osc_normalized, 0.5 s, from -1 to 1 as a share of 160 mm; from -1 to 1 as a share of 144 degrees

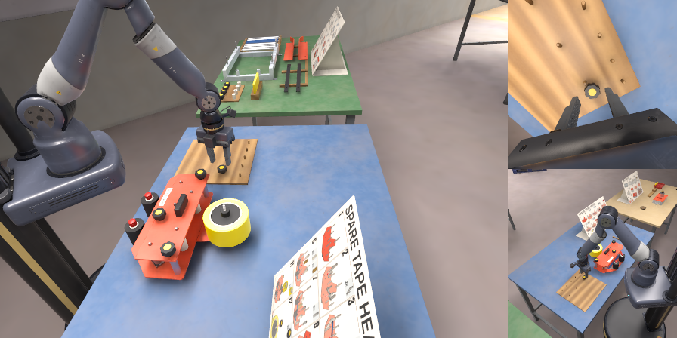R 451 -145 53, 0 0 -100, 58 -82 0, 48. Base. Camera 159 -918 625, 38 70 -61, 84 -53 -9

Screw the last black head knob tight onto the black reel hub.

[0.005, 0.001, -0.220, 0.000, 0.000, 0.000, 0.12, 0.000, 0.000, 0.000]
